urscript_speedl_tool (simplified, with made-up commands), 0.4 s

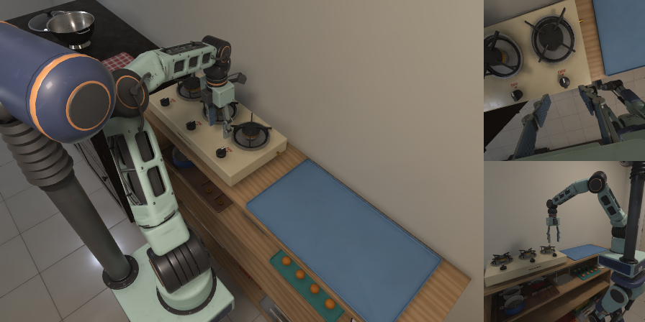R -70 755 805, 0 100 1, 65 1 -76, 69. Base. Camera 980, 1 76 65, 100 -1 0

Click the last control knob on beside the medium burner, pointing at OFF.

speedl(in_tool([0.001, -0.001, -0.041, 0.00, -0.01, 0.00]), a=5)
rq_move(66)
set_base([0.000, 0.000, 0.000])
